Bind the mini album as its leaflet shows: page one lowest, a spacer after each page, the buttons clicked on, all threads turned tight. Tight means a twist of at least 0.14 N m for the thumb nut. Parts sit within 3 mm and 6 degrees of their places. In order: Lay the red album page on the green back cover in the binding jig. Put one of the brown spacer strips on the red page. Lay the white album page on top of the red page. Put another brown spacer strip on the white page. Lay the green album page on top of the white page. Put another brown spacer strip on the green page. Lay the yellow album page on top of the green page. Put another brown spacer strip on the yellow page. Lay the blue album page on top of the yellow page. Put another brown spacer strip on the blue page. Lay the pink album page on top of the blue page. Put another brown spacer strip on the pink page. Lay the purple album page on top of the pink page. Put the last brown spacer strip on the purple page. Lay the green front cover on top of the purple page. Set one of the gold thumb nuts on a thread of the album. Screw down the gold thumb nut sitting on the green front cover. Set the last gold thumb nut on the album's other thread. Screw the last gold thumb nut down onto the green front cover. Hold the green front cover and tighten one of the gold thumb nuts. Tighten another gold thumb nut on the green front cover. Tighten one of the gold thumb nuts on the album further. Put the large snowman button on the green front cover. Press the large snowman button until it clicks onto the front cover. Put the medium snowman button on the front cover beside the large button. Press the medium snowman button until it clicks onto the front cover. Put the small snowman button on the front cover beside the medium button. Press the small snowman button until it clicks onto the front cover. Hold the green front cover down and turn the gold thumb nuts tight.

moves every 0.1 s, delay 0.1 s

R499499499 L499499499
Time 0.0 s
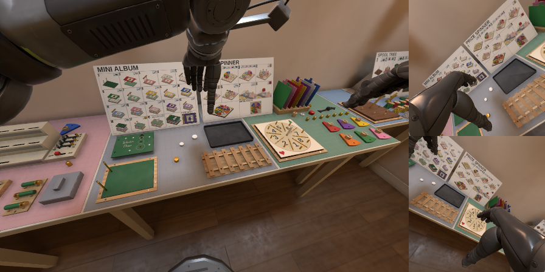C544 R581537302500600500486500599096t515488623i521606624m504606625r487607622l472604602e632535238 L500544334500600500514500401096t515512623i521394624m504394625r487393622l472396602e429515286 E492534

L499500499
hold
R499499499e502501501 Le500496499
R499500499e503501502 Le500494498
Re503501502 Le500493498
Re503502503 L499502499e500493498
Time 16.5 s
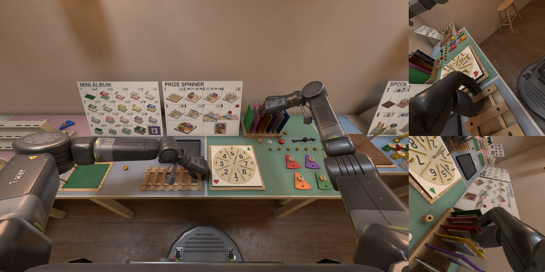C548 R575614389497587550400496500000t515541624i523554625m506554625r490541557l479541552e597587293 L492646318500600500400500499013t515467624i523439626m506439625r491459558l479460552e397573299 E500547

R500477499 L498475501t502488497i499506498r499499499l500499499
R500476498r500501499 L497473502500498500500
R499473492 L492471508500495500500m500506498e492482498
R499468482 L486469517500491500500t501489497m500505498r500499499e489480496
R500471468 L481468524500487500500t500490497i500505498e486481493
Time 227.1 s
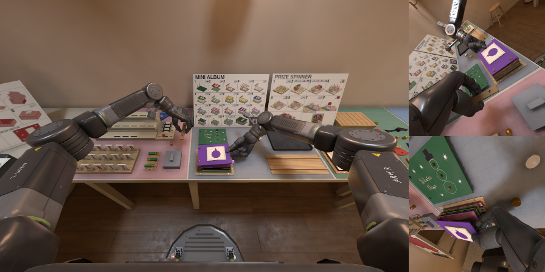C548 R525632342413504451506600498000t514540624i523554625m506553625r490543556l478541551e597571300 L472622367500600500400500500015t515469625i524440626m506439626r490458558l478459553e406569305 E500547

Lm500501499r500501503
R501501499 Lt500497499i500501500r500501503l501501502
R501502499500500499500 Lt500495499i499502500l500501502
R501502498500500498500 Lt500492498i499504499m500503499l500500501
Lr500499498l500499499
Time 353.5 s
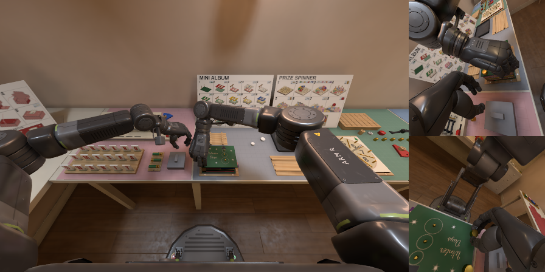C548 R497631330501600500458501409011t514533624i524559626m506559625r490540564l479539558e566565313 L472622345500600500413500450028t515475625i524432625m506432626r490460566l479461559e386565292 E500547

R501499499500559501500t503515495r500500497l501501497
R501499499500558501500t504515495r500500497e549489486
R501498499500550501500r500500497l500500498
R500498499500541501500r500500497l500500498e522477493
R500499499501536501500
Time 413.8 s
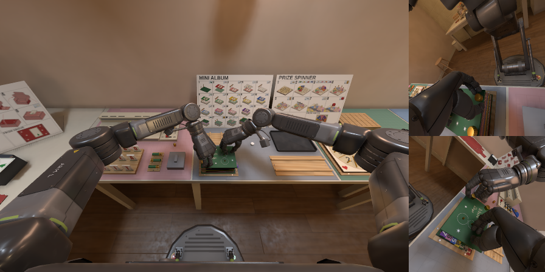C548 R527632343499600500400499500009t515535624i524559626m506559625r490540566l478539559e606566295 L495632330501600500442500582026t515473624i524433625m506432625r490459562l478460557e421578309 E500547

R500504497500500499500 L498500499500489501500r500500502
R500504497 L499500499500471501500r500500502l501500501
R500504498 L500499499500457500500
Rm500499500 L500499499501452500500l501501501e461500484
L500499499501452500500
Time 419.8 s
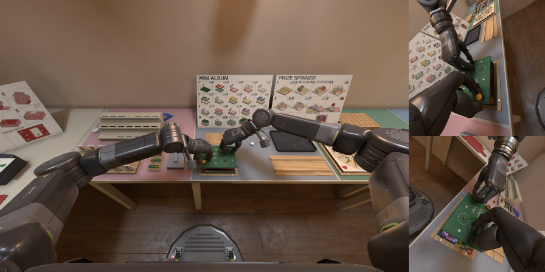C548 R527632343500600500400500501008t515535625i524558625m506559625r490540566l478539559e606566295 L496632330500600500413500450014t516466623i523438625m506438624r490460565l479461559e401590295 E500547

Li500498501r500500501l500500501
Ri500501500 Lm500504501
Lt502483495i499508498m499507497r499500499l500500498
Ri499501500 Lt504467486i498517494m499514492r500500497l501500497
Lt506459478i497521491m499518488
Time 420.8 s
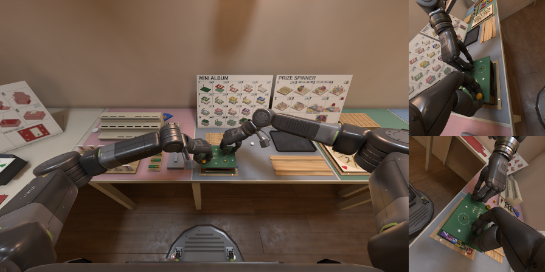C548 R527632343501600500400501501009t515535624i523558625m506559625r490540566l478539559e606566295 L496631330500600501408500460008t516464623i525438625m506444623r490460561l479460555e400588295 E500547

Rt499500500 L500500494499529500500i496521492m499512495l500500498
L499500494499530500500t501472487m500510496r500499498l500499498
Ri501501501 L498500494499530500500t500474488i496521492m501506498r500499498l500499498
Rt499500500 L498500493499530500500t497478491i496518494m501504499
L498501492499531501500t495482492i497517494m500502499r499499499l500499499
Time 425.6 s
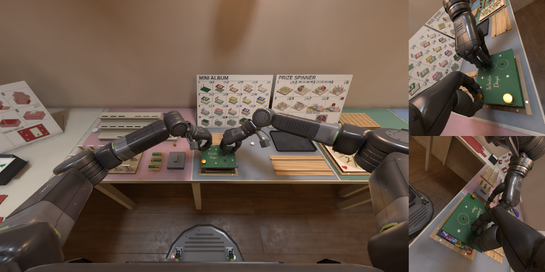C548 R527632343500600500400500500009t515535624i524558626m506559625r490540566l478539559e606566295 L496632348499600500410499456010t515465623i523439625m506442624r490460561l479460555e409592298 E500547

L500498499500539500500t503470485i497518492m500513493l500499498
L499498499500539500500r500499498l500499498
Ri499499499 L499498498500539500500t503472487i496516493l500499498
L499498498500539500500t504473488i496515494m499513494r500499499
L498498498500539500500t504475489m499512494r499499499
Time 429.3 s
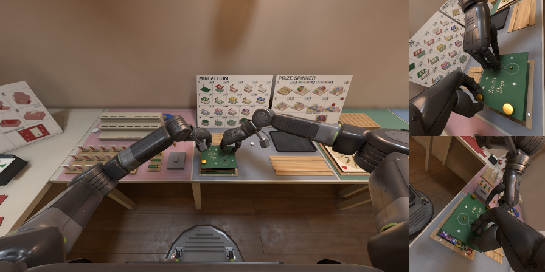C548 R527632343500600500400500500009t515534624i524558626m506559625r490540566l478539559e606567295 L496632348500600500429500429012t515467624i524440625m506441625r490459565l479461559e413602293 E500547

L500499499500503500500t503473489i497513495m499510495r500500497l501500497
L500499499500516500500t503473488i497514494r500500497l501500497
Rt502501500 L500499499500531500500t503472488i497515494m499512495
L499499499500537500500t503474489m500511495r499500497l500500498
Ri500501499 L499499499500538500500
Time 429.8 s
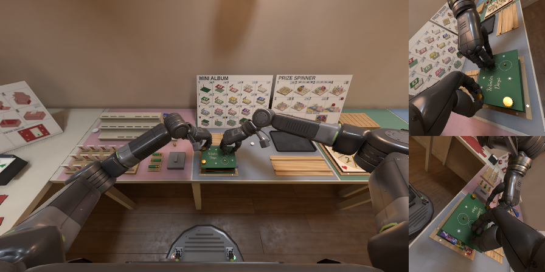C548 R527632343500600500400500500009t515535624i524558626m506559625r490540566l478539559e606567295 L496632348499600500415500448010t515465623i523439625m505442624r491460561l480461555e412600294 E500547

L499499499500539500500t503472488i498517493m501511494r500499497l500499498
L499499498499539500500t502471487i498518493m500512494
Ri500500501 L498499498499539500500r500499498
Rt501500501i500499501 L498499497500539500500l500499499
L498499498500539500500t502473488i497517493r499499498
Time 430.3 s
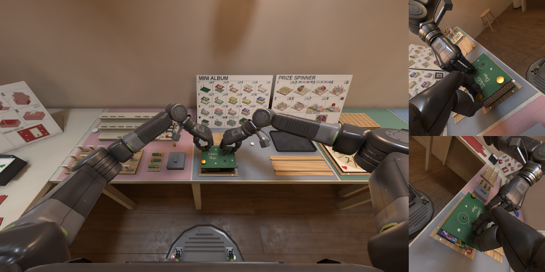C548 R527633343500600500400500501008t516536624i524559625m506559625r490540566l478539559e606566295 L496632348500600500401500517009t516465623i524439625m505442624r490459558l479460552e418593301 E500547

L498499498500539500500t501474488m501512494
L497499498500539500500t501475489i497516494r500499499l500499499
Rt500499500 L496499498500537501500t501476490m501511495r500499499
L496499498500523501500i497515494
Rt500498500 L496499498500508501500t501476490m500511495
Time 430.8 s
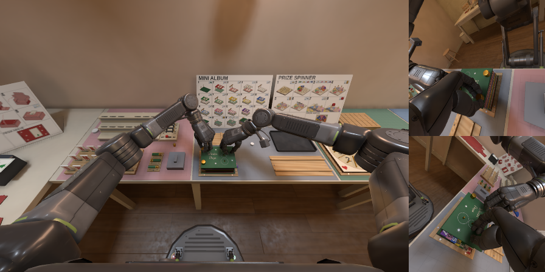C548 R527632343500600500400500501007t516536625i524559626m506559625r490540566l478539559e605566294 L496632348501600500440501580009t515465624i523440625m505442625r490458556l478458551e437584309 E500547

Lt501477491i498514495m500510495
Lt500478491
Lt500483494i499510497m500508497
Rt499499500 Lt500494498i499503499m500503499
Lt500501500i499499500m500499500
Ri500500499 L496499499501499501500i499498500
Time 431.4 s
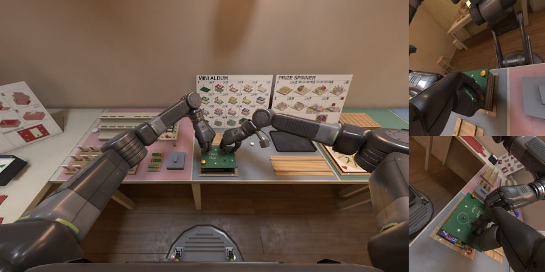C548 R526632343500600500400500501008t515535624i523558625m506559625r490540566l478539559e605566294 L496632348501600500442501582011t515466624i523440625m505441625r490457556l478458551e438583309 E500547

Rt499499500 L496500499501495501500t500501500i499498500m500498500
L497500499500478501500t501502500i500498500
Rt500498501i500500501 L498500500500460501500t501506500i500495500m500495499r500501501l500501501
L498500500500452501500t501506500i501495500m501494499r500503503
L499500499500451500500i501497500m501494499r500502506l500502505
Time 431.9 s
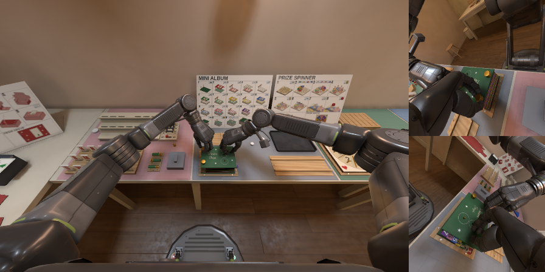C548 R527633343500600500400500501008t514536624i524558625m506559625r490540566l478539559e605566295 L495632348500600500420500560018t515469624i523436625m505436626r490458556l478459551e429588307 E500547

L501500499500451500500m501498500r500501504e463516480
Ri501502500 L501499500500450500500r500500503
Rt501498500 L501499499500451500500r500499504l501501503
L501499499501455499500l501501503
L501499499501472499500r500499503
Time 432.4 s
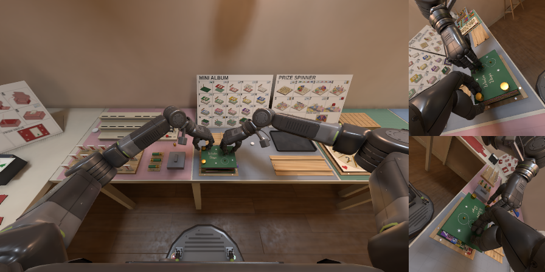C548 R527632343500600500400500501008t515535624i524558625m506559625r490540566l478539559e606566295 L496632348499600500406499465026t515474624i524433625m506432625r490460563l478461557e411597296 E500547

Rt501498501 Lr500500502l500500502
Ri500502501
L500499499500500500500r500501501
hold
hold
L499500500
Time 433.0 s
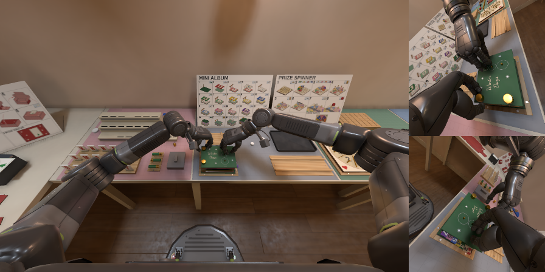C548 R527632343500600500400500500008t515535624i524558625m506559625r490540566l478539559e606566295 L496631348500600500413500450026t515474624i524433625m506432625r490460566l478461559e411598295 E500547

hold
Lt500496500i500505500m500505500
Lt500490500m500510500
Li500505500m500506500
Lt500497500i500505500m500504500
Lt500495498i499504499m500502499
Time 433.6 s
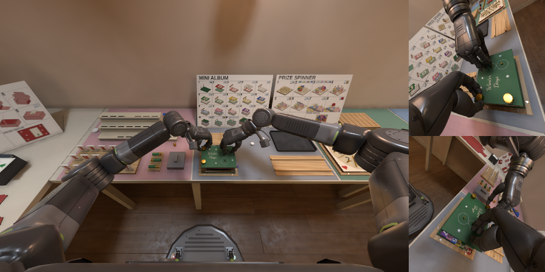C548 R527632343500600500400500500008t515535624i524558625m506559625r490540566l478539559e606566295 L496632348500600500413500450014t515467624i524438626m506439625r490460566l478461559e411598295 E500547

Lt502478491i498512496m500511495r500500498l501499498
Ri500502501 Lt503472488i497514494m499513493r500500497
Lt503474489l501499497
Ri500503501 L500498499500506500500t504473489i498515495m499512495r500500497
L499498498500518500500t504473488i498515494r500500497l500500498
L499498498500526500500i498516494r500500497l500500498
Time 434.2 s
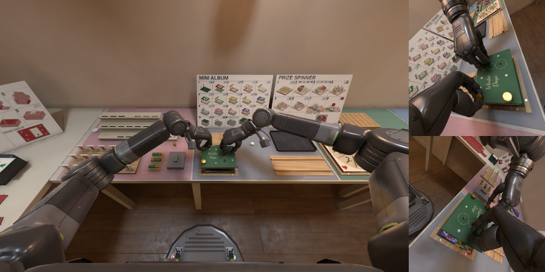C548 R527632343500600500400500500008t515535624i523558625m506559625r490540566l478539559e606566295 L496632348500600500408500461009t515464623i524439625m505442624r490460562l479460556e411597296 E500547

L499499497500529500500t503475489i497515494r500500497l500500498
L499499496500529500500
Ri500503500 L498499496500529500500t501474488i496517493m501512494r500499497l500499498
L498499495499529500500t499476489m501511494l500499498
L497498495499530500500t498478490l500499498
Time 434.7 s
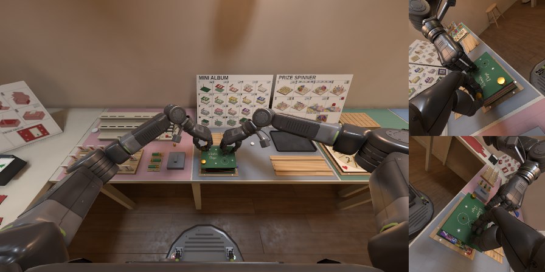C548 R527632343500600500400500500008t516536624i523559625m506559625r490540566l478539559e606566294 L495632348500600501401500513008t519463623i525438626m505442624r490459558l479459553e416593300 E500547

L496499494499530501500t498479491i496517494m501510495r499499498l500499498
L496499494499530501500t497480492i496516494
L495498494499524501500r500499499
Lt497481492m500510495r500498499
Ri501500500 L494499494499503501500t500480491i497513495
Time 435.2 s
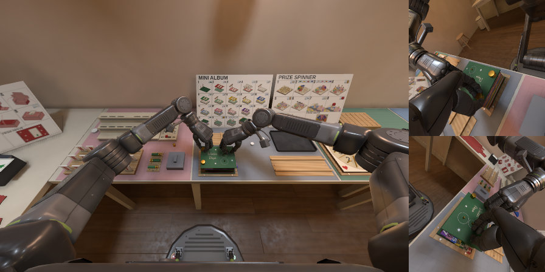C548 R526632342500600500400500500008t516536624i523560625m506559625r490540566l478539559e605566294 L495632347501600501415500552009t517464623i524439626m505442625r490458556l478458551e424589305 E500547

Rt500496501 L494499494t501480492m500509495
Ri501499500 Li498512496m501510495
Rt500496501i500499501 Lt501490497i499506499m501506498
Lt501500500i500499500m500501500
L495499495499499501500t500501500i500498500
Rt500497501 Lt501501500i500497500m500500499
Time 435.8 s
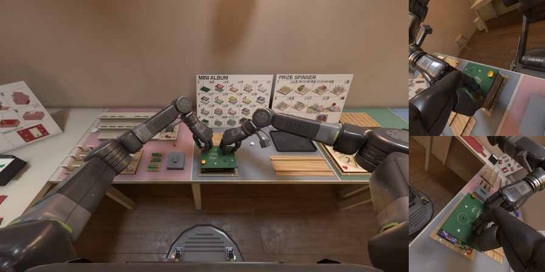C548 R526632342500600500400500500009t515535625i524558626m506559625r490540566l478539559e606566294 L495631347501600501415501553011t516465624i524439625m504438626r490457556l478458551e425589305 E500547

L497500499500488501500t500502500i500497500m500501498
Rt500498501i500501500 L499501501499470502500t500503500i500497500m500501498
L500500501499457501500t500507500i500496500m501498498r500502504l500501503
L500500501500452500500t499506501m501498499
L501500501500452500500t499505501m502497499r500502507l501502506
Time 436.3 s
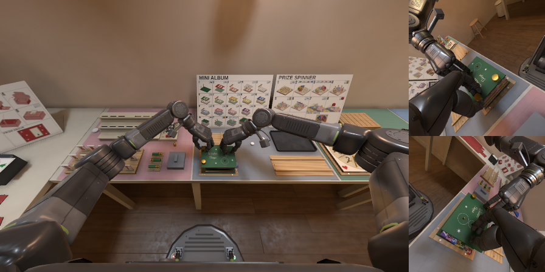C548 R527632343500600500400500501008t515535625i524558626m506559625r490540566l478539559e606566295 L495632347500600500402500518018t516468623i524435625m504435625r490457556l478459551e418593301 E500547

L502500501500453500500m502499501
L502499500500463500500r500500503l500500503
L501498500501481500500t500501500r500500502l500500502
Rt501498500 Lr500500502l500500502
Lr500500502
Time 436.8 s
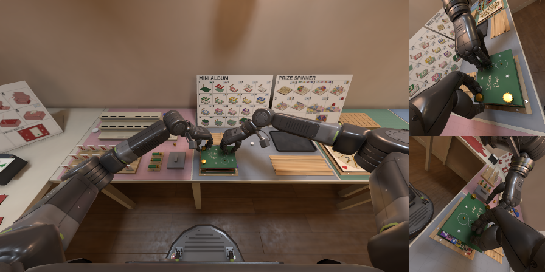C548 R527632343500600500400500501008t515535625i524559626m506559625r490540566l478539559e606566295 L496631348500600500414500450025t515473624i524433625m506433626r490459564l478460558e411598295 E500547

L500500499r500500502
Lt500495500i499505500m500506500
hold
Ri500500499 Lt500495500i500505500m500506500
Lt500496500i500505500m500505500
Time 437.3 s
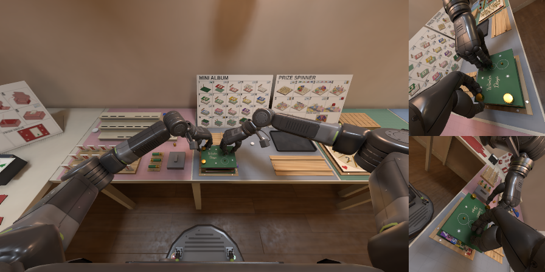C548 R527632343500600500400500500009t515535624i524558626m506559625r490540566l478539559e606566295 L496632348499600500414500450019t515470624i524437626m506437626r490459566l478461559e411598295 E500547

Lt500496500i500505500
Lt500494498i499504499m500504498
Ri500500501 Lt502478491i498511495m499510494r500500498l501500498
Lt504467484i497516492m499515491r500500497
L499499499500507499500t503472488i498514494m499513494l501500497
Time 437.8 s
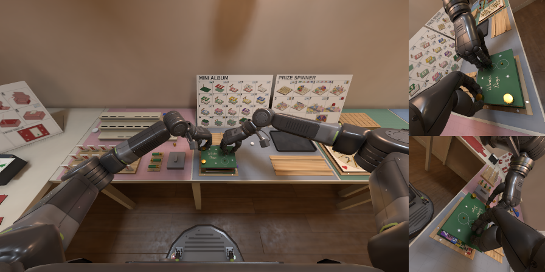C548 R527632343500600500400500501008t515535624i524558625m506559625r490540566l478539559e606566295 L496632348499600500413500450010t515466624i524440625m506442624r490459565l479461558e411598295 E500547

L499498498500518499500t504471487i497516494m499513494r500500497
Ri500501500 L499498497500526500500t503473488r500500497l500500498
L499499497500529500500t502479492i497514495m500510496l500500498
L498498496500529500500t501478491i497516494r500500497l500500498
L498498496500529500500t500477490m501510495l500499498
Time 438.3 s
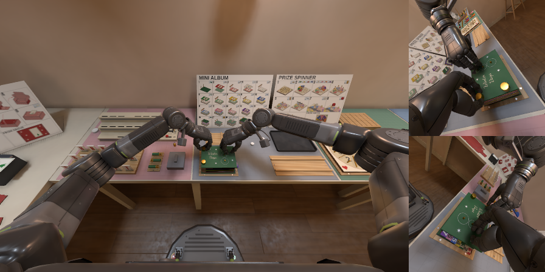C548 R527632343500600500400500500008t515535624i524558625m506559625r490540566l478539559e606566294 L496632348500600501400500491008t518464623i524438626m505443625r490460560l479460554e413594298 E500547

L498499495499530500500t498478491i497517494r500499497l500499498
L497499494499530500500t497480492m501509495l500499498
L496498494499530501500t496482493i497517494r500499498l500499498
L495499494499530501500t496483493i497516494m501508496
L494499494499523501500t496484494r499499499l500499499
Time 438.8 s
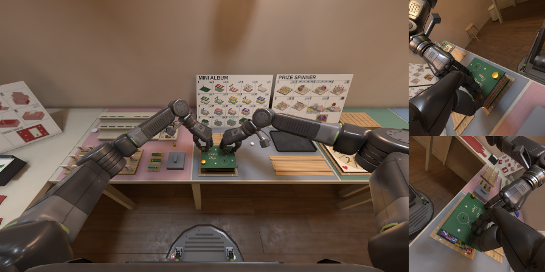C548 R526632342500600500400500500008t515536624i524558625m506559625r490540566l478539559e606566294 L495632347501600501408500539009t518464623i524438626m505443625r490459557l478459552e421591303 E500547

L494498493499512501500t499483493i498513496
Rt500497501 Lr500499499
L494499494r500499499
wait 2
Lt500491497i499507498m500505498
L494499493499500502500t500501500i500501500m500501500
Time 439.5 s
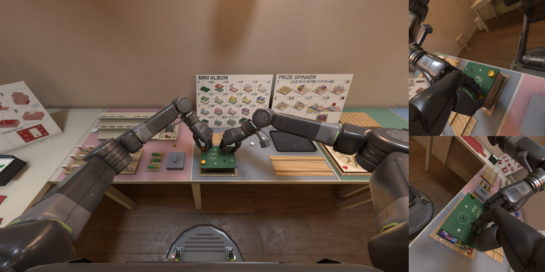C548 R526632342500600500400500500008t515536624i524559625m506559625r490540566l478539559e605566294 L495632347501600501415501552009t518464623i524437626m505442625r490457556l478458551e425588305 E500547

Rt500496501 L494499494499499502500i500499500m500499500
L495500495499496501500t500502500i500498500m501499499
Ri501500501 L496501497499480501500t500502500i500497500m501500499
L498501499499462501500t500503500i500496500m501501498e471510486
L499501501499454501500t499506500i500496499m501497498r500501504l500501503
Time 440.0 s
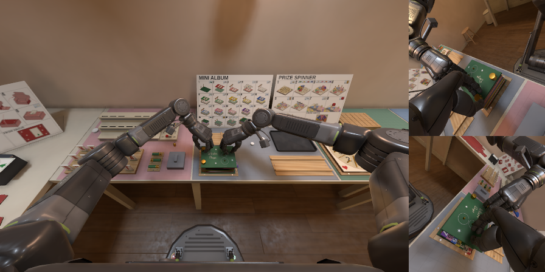C548 R527632343500600501400500501008t515535624i524558625m506559625r490540566l478539559e606566295 L495631347500600501406500533016t518466624i524435626m505435627r490457556l478458551e422590304 E500547

L500501501500453500500t498506500m501497498
Ri501502500 L501500501500453500500t498505501i500499500r500503504l501502506
Ri500503500 L502499500500455500500m501499500r500501505l500501503
Rt500498501 L502499500501472499500r500501505l500500503
Rt501498501 L502499500501490499500t499501500r500500504l500500502
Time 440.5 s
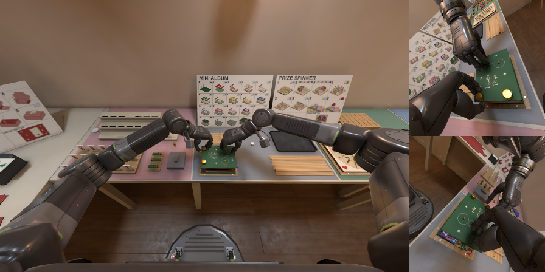C548 R527632343500600500400500501009t515535624i524558625m506559625r490540566l478539559e606566295 L496632348500600500412500453026t516473624i524432626m506432625r490460562l478460556e410595297 E500547

Rt501498501 L500499500
Lr500500502
Ll501500501
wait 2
L499500499l500501501
hold
Rt501497501
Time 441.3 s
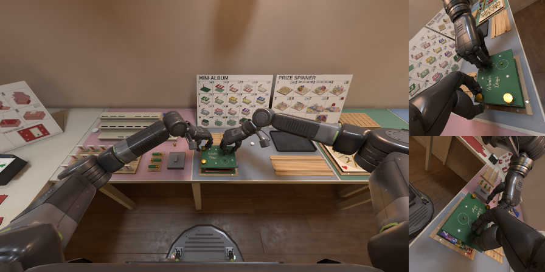C548 R527632343500600500400500501008t515536625i524559625m506559625r490540566l478539559e606566295 L496632348500600500413500450027t515474624i524432626m506432625r490460566l479460559e410596296 E500547

hold
Ri500500501
Lt500495500i500507499m500505500
Lt500490500m500510500
Lt500495500m500507500
Ri500501500 Lt500496500i500499500m500505500
Lt501494498i499503499m500503499r500500499
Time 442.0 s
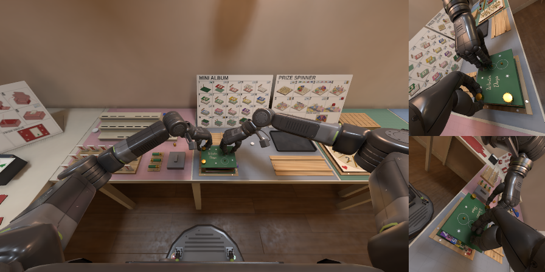C548 R527632343500600500400500500008t515535625i524558626m506559625r490540566l478539559e606566295 L496632348500600500413500450014t515467624i524437625m507439625r490460566l478461559e410596296 E500547

Lt503477491i498512496m499510495r500500497l501499498
Lt504470487i498516495m499514493
Rt502498500 Lt503473488i498514495r500500497l501500497
Ri500501499 L500499499500506500500t503473488i497515495r500500497l500500498
L500499498500518500500r500500497l500500498
L499499497500526500500t502475489i497514495r500500497l500500498
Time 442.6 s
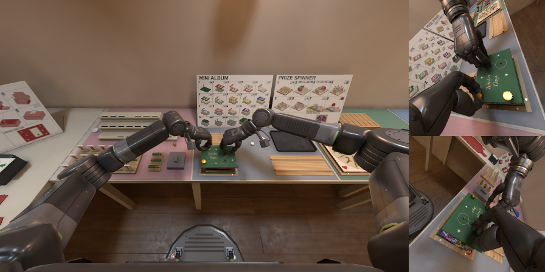C548 R527632343500600500400500500009t515535624i524559625m506559625r490540566l478539559e606566295 L496632348500600500408500461009t516464623i524438625m506442624r490460562l479460556e410595296 E500547

L499498496500529500500i497516494r500500497l501499498
L499498495500529500500t501474488i497518493l501499498
Rt500498501i500499501 L498498494499529500500t500473488i497519493m499512494r500499497l500499498
L498498494499530500500t498475488l500500498
L498498493499531500500t497477490l500500498
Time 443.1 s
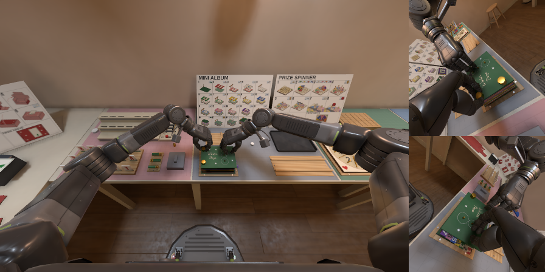C548 R527632342500600500400500500008t516535624i523558625m506559625r490540566l478539559e606566294 L495632347500600501401500513006t519461623i525437626m504443624r490459558l479459553e415591301 E500547

L497498494500530500500t496479490m502510495r500499499l500499498
Rt499498500 L496498494499530501500t495481491i496518493l500499499
L496498493499523501500t494483492m502509496r499499499
L496498492498513501500t499482492i496515495m501508496r499499499
Li496514495
